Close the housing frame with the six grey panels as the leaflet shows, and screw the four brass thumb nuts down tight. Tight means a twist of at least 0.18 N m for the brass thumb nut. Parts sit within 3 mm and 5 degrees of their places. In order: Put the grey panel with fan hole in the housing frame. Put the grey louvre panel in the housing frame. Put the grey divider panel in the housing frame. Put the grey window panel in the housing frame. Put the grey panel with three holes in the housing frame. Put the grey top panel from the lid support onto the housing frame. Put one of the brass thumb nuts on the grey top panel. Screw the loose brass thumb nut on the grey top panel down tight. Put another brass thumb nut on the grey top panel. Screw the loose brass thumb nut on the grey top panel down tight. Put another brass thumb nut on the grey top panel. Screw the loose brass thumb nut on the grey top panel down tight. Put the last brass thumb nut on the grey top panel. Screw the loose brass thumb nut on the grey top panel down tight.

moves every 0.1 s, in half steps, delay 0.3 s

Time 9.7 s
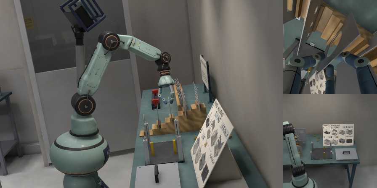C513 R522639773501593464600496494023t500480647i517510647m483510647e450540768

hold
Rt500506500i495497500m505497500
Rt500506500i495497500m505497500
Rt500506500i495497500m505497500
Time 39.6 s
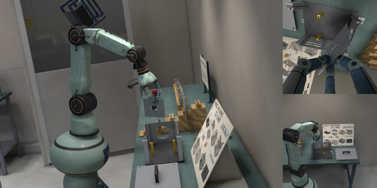C513 R501616702524597493531499595000t500492646i505504645m495504646e418527752

R508566464498482497500
R503570486497492499500t501519489m518484484
R501566497
R498558501
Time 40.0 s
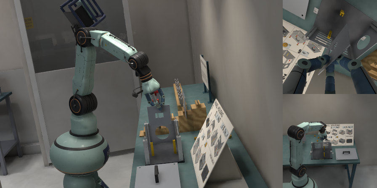C513 R504623689529596497508500600000t500492646i505504645m495504646e426529745

R498544501
R500528500
R500514500
hold
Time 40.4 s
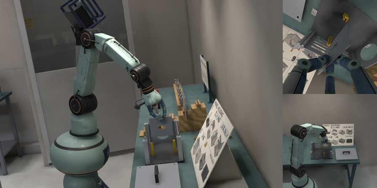C513 R504637689529596497506501600000t500492646i505504645m494504646e431532740

Rt501519488m518483483
hold
R500500500t501519488m518483484
R501502502499498503500t501519488
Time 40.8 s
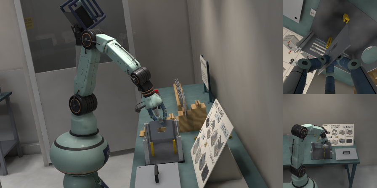C513 R504639689529596497506501600000t500492646i505504645m494504646e433532739

R503506501496496505500t501519488
R503506501495496508500t501519488
R503506501497496507500t501519488
R501508502498496504500t501519488
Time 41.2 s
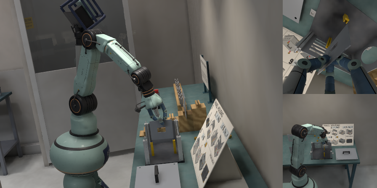C513 R504640689528596497505502600000t500492646i505504645m494503646e433532739

R500510500t501519488
R502508499t501519488
R504508500t501519488
R503508501t501519488m517483484
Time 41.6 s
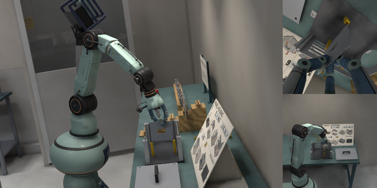C513 R505641689524597495502504600000t500492646i505504645m494503646e435533739

R500506500t502519488
R496506500500500496500t502519488
R491508501499500491500t502519488
R490506499501500490500t502519488
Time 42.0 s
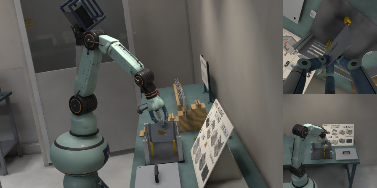C513 R505643689524597495502504600000t500492646i505504645m494503646e436534738

Rt502519488
Rt502519488
Rt502519488
R498500501t502519488
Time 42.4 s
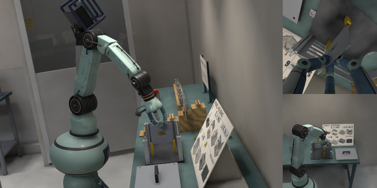C513 R504645689529595495502504600000t500492646i505504645m494503646e434533738

R498504501t502519488
R500518500t502519488
R500534500t502519488
R500546500498502501500t502519488
R498550501t502519488
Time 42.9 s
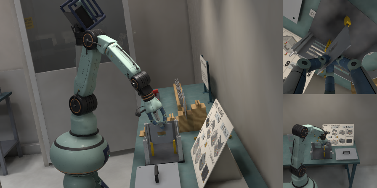C513 R504645689529595495502504600000t500492646i505504645m494503646e434533738

R498540501t502520488
R498530501t502520488
R500520500t502520488m517482484
R500516500t502519488
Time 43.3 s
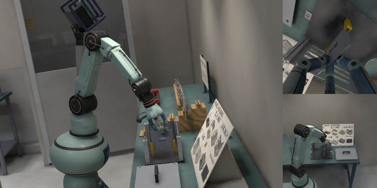C513 R504654689529596495503505600000t500492646i505504645m494503646e439536735

Rt502520488
R500502500t502520488
Rt502520488
Rt502520488
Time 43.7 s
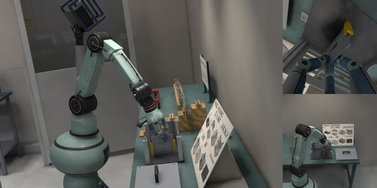C513 R504660689529596494503505600000t500492646i505504645m494503646e441537733

Rt501515492i485490489m513486489
Rt500505498i494496497m505495497
Rt500499500i501501500m499501500
Rt500497500i503502500m497502500
Rt500496499i504502499m496502499
Rt500493499i506503500m494503499
Ri507502501m494503500
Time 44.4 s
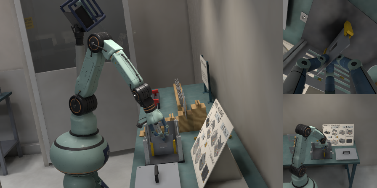C513 R503660689529596494503505600002t500490647i506505646m493505647e441537733

Rt500497501
Ri503501501
hold
hold
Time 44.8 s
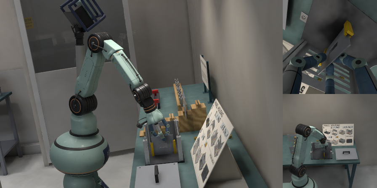C513 R504660689529596494503505600016t500483646i512508646m487508646e441537733

Rt500500499
hold
R500498500
R500484500
R501466502
R505446511502504499500
R511436524503512498500t500499500i501500500m499501500
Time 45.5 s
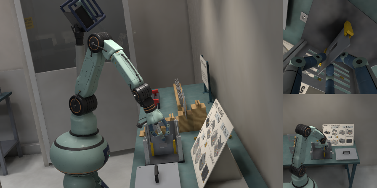C513 R504660689529596494503505600018t500483646i514508646m486508646e441537733

R522438545507524493500
R531446568511534491500i502501500
R536450579512540490500
R537452581514540489500t500499500m499500500
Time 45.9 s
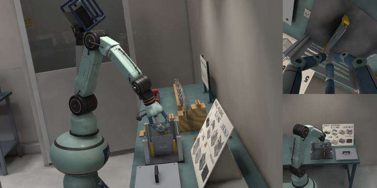C513 R505649691530595494508504600018t500483646i514508646m485508646e436534738

R537452581516540488500
R538452578517540489500i501501500m499501500
R539454580516540492500t500499500
R538458582517542494500m499501500
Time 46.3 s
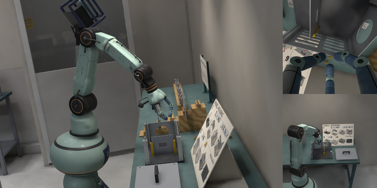C513 R513637708535593493535494593021t500482646i516509646m484509646e428530747

R539462584521542499500
R541468583522542505500
R541476583519542511500
R542482580520542516500
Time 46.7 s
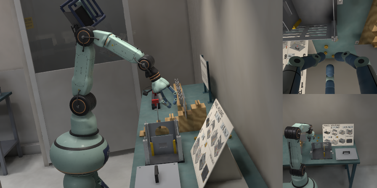C513 R521627725539592491561481577023t500481646i517510646m484510646e424529752

R541486579517542520500
R539490577516542521500
R538492575514540522500
R538492575512540523500
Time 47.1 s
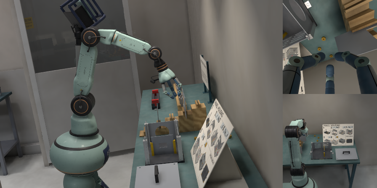C513 R530621743530595494584477550024t500480646i517510646m483510646e431530753

R535492570510538522500
R531494563507534519500
R525500550505528516500
R520508539503522512500
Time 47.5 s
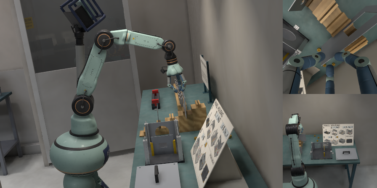C513 R539619762509600497598491515024t500480646i517510646m483510646e451540758

R513514525503512508500
R506518510502506503500
hold
R500504500
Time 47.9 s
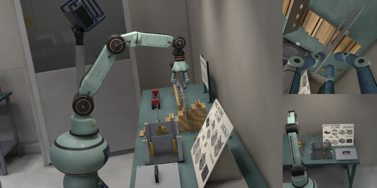C513 R544619772498600499600502497024t500480646i517510646m483510646e460546761

hold
hold
R500514500
R501528497
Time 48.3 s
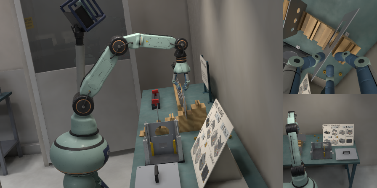C513 R544621773497600500600503494024t500480646i517510646m483510646e462548761

R501536497
R499538498
R497530499
R500520500
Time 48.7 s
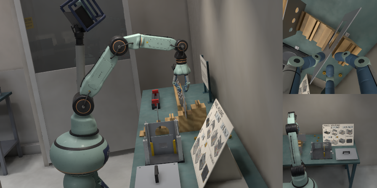C513 R544624773497600500600503494024t500480646i517510646m483510646e462548761

R500512500
hold
hold
Rt500504500i496498500m504498500
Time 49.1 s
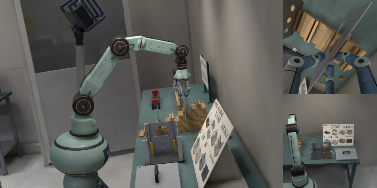C513 R544631773497600500600503494024t500480646i517510646m483510646e463549761

hold
Rt500504500i496498500m504497500
Rt500504500i496497500m504497500
Rt500504500i496497500m504497500
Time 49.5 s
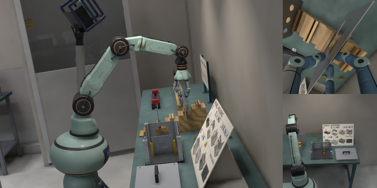C513 R544632773497600500600503494018t500483646i515509646m485509646e463549761

Rt500504500i496497500m504498500
Rt500504500i496497500m504498500
Rt500504500i496498500m504498500
Rt500499500i495497500m504497500
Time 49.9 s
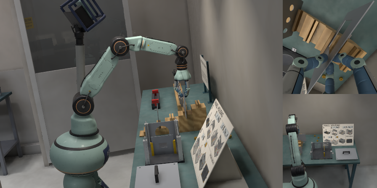C513 R544632773497600500600503494009t500487646i511506647m489506647e463549761

Rt500499500i495497500m500499500
Rt500508496i491494494m508495494
Rt500516492i483490487m517490488
Rt500521488i478487481m523487482
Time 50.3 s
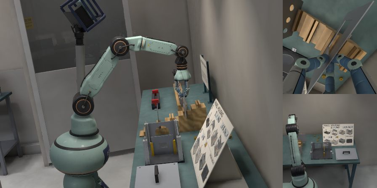C513 R544631773497600500600503494003t500488647i507504648m492504647e463549761

Rt500519489
hold
hold
R500482500
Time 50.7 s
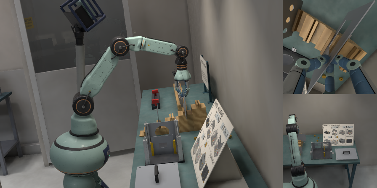C513 R544632773497600500600503494000t500491646i505503646m494504646e463549761

R500462500
R498444497
R492434488
R474436467
R455444444
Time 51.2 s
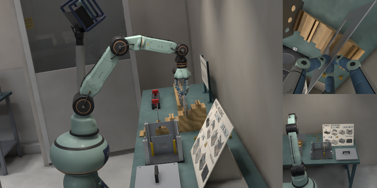C513 R544628773497600500600503494000t500491646i505504646m494504645e462548761

R439462427
R433482421499500498500
R433492417
R433494417
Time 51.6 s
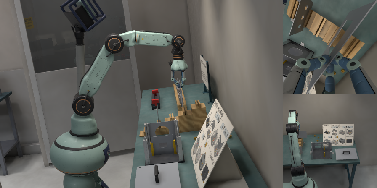C513 R539614766497600500600503494000t500491646i505504646m494504645e455542758

R433494417
R433492417499500498500
R431492418
R430492416
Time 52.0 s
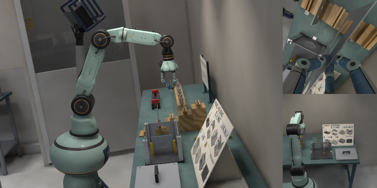C513 R524612748498600500600502494000t500491646i505504646m494504645e440534753

R433492417
R433494417497500499500
R432494415
R433494417
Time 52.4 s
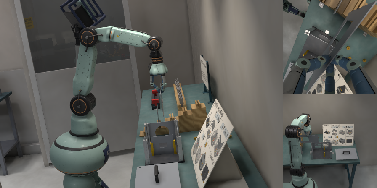C513 R508610730500600500600500494000t500491646i505504646m494504645e427529751

R438502421
R445512428500500500500
R458526446
R472538468
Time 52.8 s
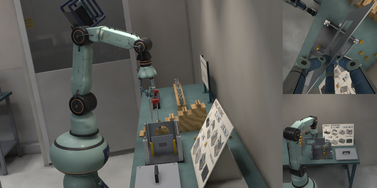C513 R493609712501600500600499494000t500491646i505504646m494503645e419527752

R488534484
R496524493
R499514498
hold
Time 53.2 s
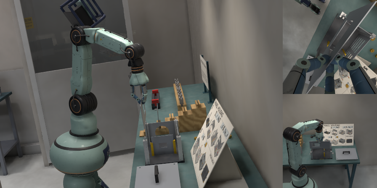C513 R483615700501600501600499495000t500491646i505504646m494503645e418527752

hold
hold
R502500499498500501500
R503504498
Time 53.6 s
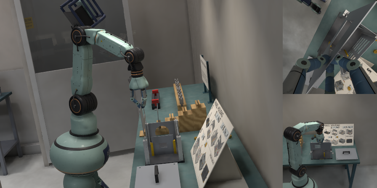C513 R483618699501600500600499494000t500491646i505504646m494503645e419528751

R504508495497500502500
R503510493
R504510495499498503500
R502510496
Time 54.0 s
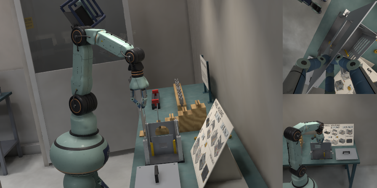C513 R483619699500600499600499494000t500491646i505504646m494503645e419528751

R501510497
R499510498
R500510500502500499500
R500510500
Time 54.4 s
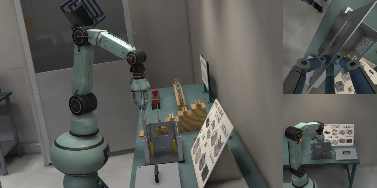C513 R484621698499600498600501495000t500491646i505504646m494503645e421528749

R500510500
R498510501
R500508500
R501506497
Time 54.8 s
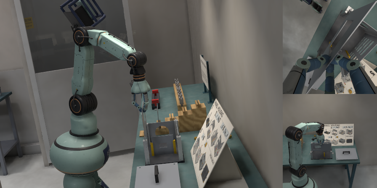C513 R484623698499600499600501495000t500491646i505504646m494503645e422528748

R501506497
R499508498
R500508500
R500508504498500501500
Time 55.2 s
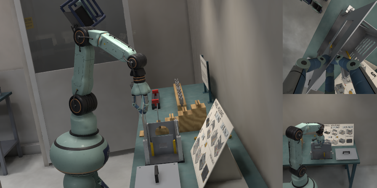C513 R484625697499600499600501495000t500491646i505504646m494503645e423528748

R500508507496500500500
R500504504496500500500
hold
R500500500
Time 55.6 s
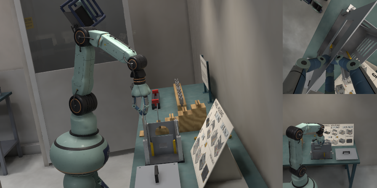C513 R484627697499600499600501495000t500491646i505504646m494503645e423529748

hold
hold
R500510500
R500526500
R500544500
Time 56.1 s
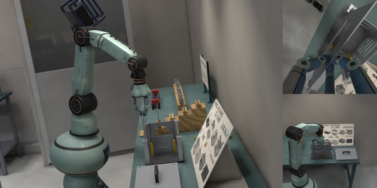C513 R484628698498600497600501495000t500491646i505504646m494503645e423529748

R500556500
R500560500
R500562500
R500556500
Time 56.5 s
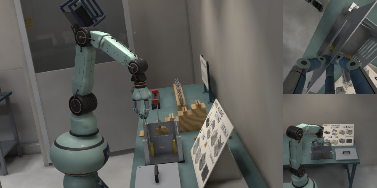C513 R484634698498600497600502495000t500491646i505504646m494503645e425529747

R500550500
R500540500
R500530500
R500520500
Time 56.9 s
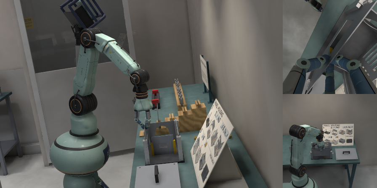C513 R484647698498600497600502495000t500491646i505503646m494503645e431531742

R500516500
R500510500
hold
hold
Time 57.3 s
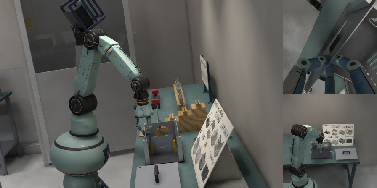C513 R484654698498600497600502495000t500491646i505503646m494503645e435533740

R500502500t500512493i486491489m515491490
Rt500503499i496498498m504498498
Rt500498500i501501500m499501500
Rt500496500i503501500m497501500
Rt500494500i507503500m494503500
Rt500493500i507503500m494503500
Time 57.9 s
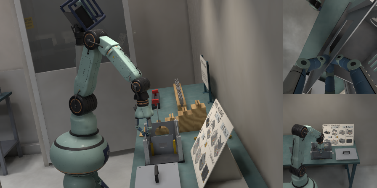C513 R484655698498600497600501495001t500490646i506505646m493505646e436533739

Rt500496500i506503500
Rm497502501
hold
hold
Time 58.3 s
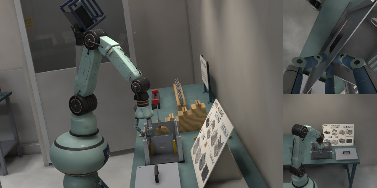C513 R484656698498600497600501495014t500483646i512507646m488507646e436534739

hold
R500484500m499500500
R501464502
R503448512501500497500
R507436526500500493500i502501500m499501500
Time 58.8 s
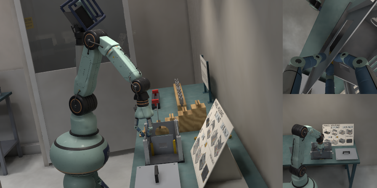C513 R484656698498600497600501495017t500483646i514508646m486508647e436534739

R513444554499500484500
R517456579497500476500t500499500m499501500
R519462590497500473500i501500501
R520466591500500474500t500498500i501500500m499501500
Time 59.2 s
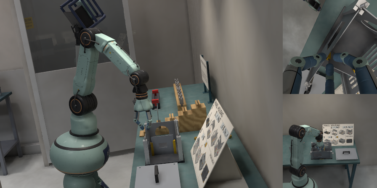C513 R485645701501600497600499495018t500483646i514509646m485508647e429530745

R523468592498500475500i501500500
R523472592496500479500i501501500m499501500
R522478595495500489500
R525484598493502497500m499500500
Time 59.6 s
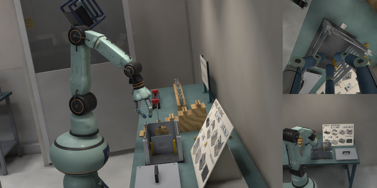C513 R489636719520598494598480495021t500481646i516509647m484509647e413527755

R528494600491502508500
R530500599489502516500
R530508599486504523500
R529512598487504527500
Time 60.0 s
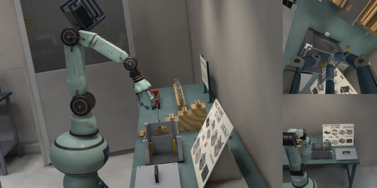C513 R495631740529595488595471496023t500480646i517510646m483510647e404526755

R527512592488504529500
R523514580488504526500
R518518565490502521500
R514520548494502516500
